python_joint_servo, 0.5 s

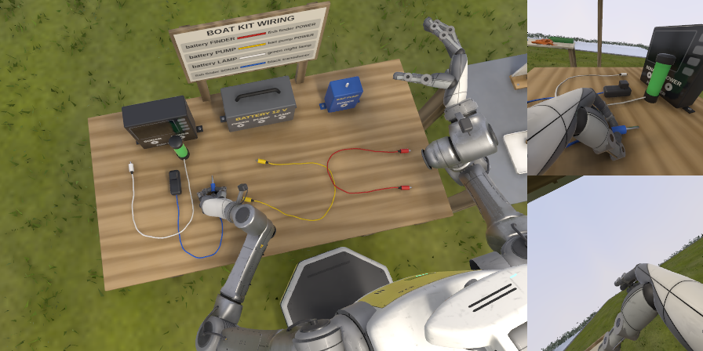R joints 41 25 -20 142 -13 -84 105, 590 -159 529, 79 60 -8, 58 -72 38, 104, tips 9 -10 133, 25 112 135, 7 113 135, -11 113 131. L joints 6 40 -37 112 -17 -84 140, 581 368 3, 63 -11 -76, -17 -98 0, 1, tips 18 -37 121, 19 -61 123, 7 -47 72, -11 -44 64. Torso joints 796. Base. Camera 249 306 1257, 25 -9 -97, -33 -94 0
right.servo_j([0.720, 0.436, -0.354, 2.480, -0.235, -1.466, 1.836])
right.gripper.move(0.104)
right.move_thumb(0.009, -0.010, 0.133)
right.move_index(0.025, 0.112, 0.135)
right.move_middle(0.007, 0.113, 0.135)
right.move_ring(-0.011, 0.113, 0.131)
left.servo_j([0.111, 0.705, -0.643, 1.947, -0.291, -1.468, 2.450])
left.gripper.move(0.001)
left.move_thumb(0.018, -0.037, 0.121)
left.move_index(0.019, -0.061, 0.123)
left.move_middle(0.007, -0.047, 0.072)
left.move_ring(-0.011, -0.044, 0.064)
torso.move(0.796)
base.move(0.000, 0.000, 0.000)

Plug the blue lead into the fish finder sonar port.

right.servo_j([0.718, 0.436, -0.355, 2.481, -0.237, -1.465, 1.836])
left.servo_j([0.111, 0.748, -0.521, 2.145, -0.136, -1.594, 2.407])
left.gripper.move(0.000)
left.move_thumb(0.019, -0.056, 0.115)
left.move_index(0.023, -0.043, 0.113)
left.move_middle(0.007, -0.048, 0.068)
left.move_ring(-0.011, -0.046, 0.060)
torso.move(0.797)
